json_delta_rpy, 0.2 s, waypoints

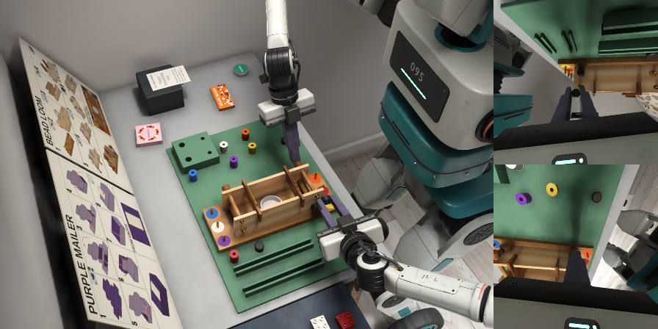R 366 -87 93, -8 33 -94, -100 -6 7, 0. L 352 80 107, -11 -90 -41, 98 -4 -17, 20. Base. Camera 758 681 1114, -20 -60 -78, -95 32 0

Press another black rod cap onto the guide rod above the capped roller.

{"right": {"position": {"x": 0.1, "y": -0.1, "z": 0.0}}, "left": {"position": {"x": 3.1, "y": -1.9, "z": -18.9}, "rotation": {"roll": 0.7, "pitch": 4.5, "yaw": 5.0}, "grip": 0.07}}
